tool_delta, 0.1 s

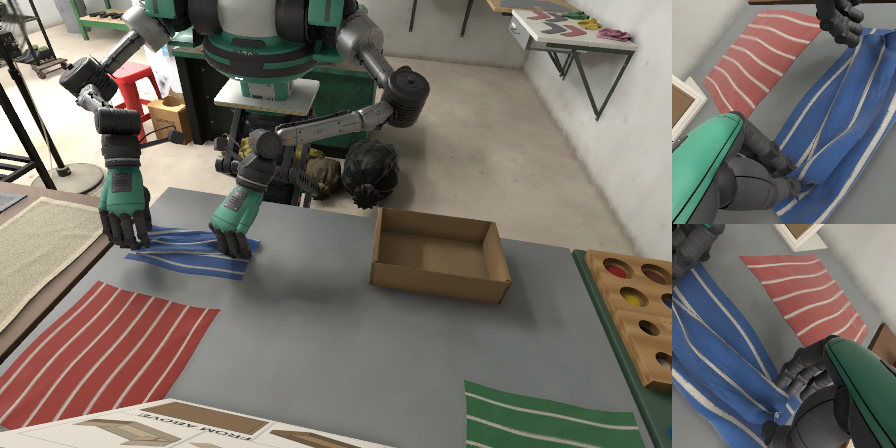R -363 523 564, -2 100 2, 21 2 -98, 35, tips 15 22 124, 21 72 125, 4 72 125, -13 72 121, -28 74 109. L -181 535 547, 1 100 2, 53 -3 85, 0, tips 15 -40 126, 22 -52 126, 4 -52 126, -13 -47 121, -28 -49 109. Base. Camera 1357, 3 65 76, 100 -5 0

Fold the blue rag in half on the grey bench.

R504502504500500503502t500499500i500502500m500501500r500502500l500501500 L500500500t501484495i499509497m500504498r500500500l500500500 B500500500
